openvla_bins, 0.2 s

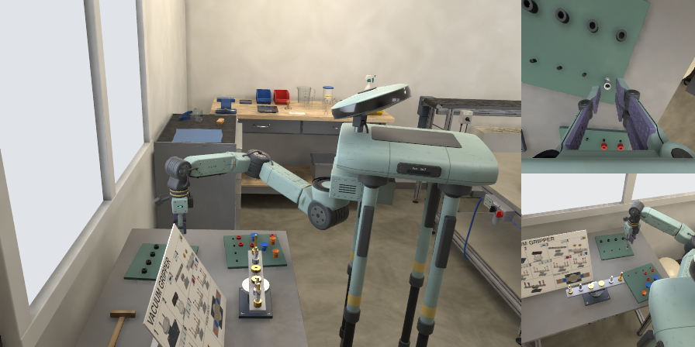R -288 210 1586, -4 93 36, -23 -36 90, 25. Base. Camera 860, 4 -93 -36

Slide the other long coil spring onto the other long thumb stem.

128 139 131 128 128 128 52 128 128 128
